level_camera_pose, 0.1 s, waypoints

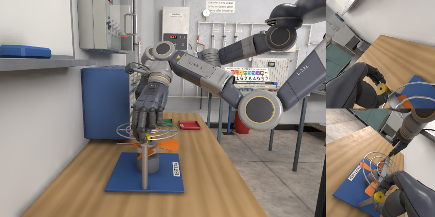R -41 193 806, -1 100 0, -4 0 -100, 19, tips 15 30 123, 24 64 125, 6 66 125, -11 43 56, -22 42 51. L -45 194 571, -1 100 0, 32 0 95, 19, tips 15 -30 124, 24 -63 125, 6 -65 125, -10 -43 56, -22 -42 51. Base. Camera 359, 0 21 98, 100 -2 0
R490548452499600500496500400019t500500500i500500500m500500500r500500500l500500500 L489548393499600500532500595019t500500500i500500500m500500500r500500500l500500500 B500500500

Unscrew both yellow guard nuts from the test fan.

R490548452500600500515500401004t500520493i499491497m500487495l501500500 L489548393499600500512500599005t502481494i498509497m500511496
